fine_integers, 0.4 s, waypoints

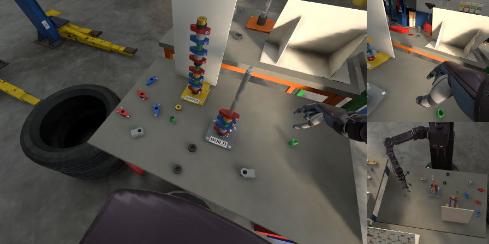R 530 -208 890, -2 51 -86, 100 4 0, 30, tips 13 10 105, 13 69 105, 5 37 62, -9 34 55, -18 33 50. Base. Head 24 59. Camera 113 25 1334, 47 22 -85, 41 -91 0
52978,-20828,89024,-18784,-19570,-5095,3038,1287,987,10463,1301,6884,10498,530,3685,6223,-862,3400,5511,-1821,3276,4973,0,0,0,4273,10222

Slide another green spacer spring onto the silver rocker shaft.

54627,-31681,77798,-19162,-19353,-5135,2998,1273,999,10463,1298,6890,10495,531,3686,6234,-868,3397,5520,-1781,3290,4956,2,-2,0,4273,10222
